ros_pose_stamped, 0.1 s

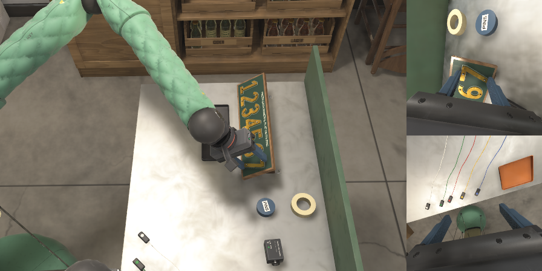R 635 -200 179, 0 0 -100, 0 -100 0, 110. L 905 243 59, 57 4 -82, -82 -6 -57, 60. Camera 852 -358 1071, -7 55 -83, 100 8 -3
right_pose: {position: {x: 0.6352, y: -0.1999, z: 0.1786}, orientation: {x: 1.000, y: 0.000, z: -0.001, w: 0.001}}
right_gripper: {position: 0.1100}
left_pose: {position: {x: 0.9046, y: 0.2433, z: 0.0591}, orientation: {x: -0.700, y: 0.647, z: -0.204, w: 0.220}}
left_gripper: {position: 0.0601}

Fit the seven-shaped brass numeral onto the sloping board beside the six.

right_pose: {position: {x: 0.6355, y: -0.1999, z: 0.1784}, orientation: {x: 1.000, y: 0.000, z: -0.001, w: 0.000}}
left_pose: {position: {x: 0.9045, y: 0.2435, z: 0.0594}, orientation: {x: -0.700, y: 0.647, z: -0.205, w: 0.220}}
left_gripper: {position: 0.0722}
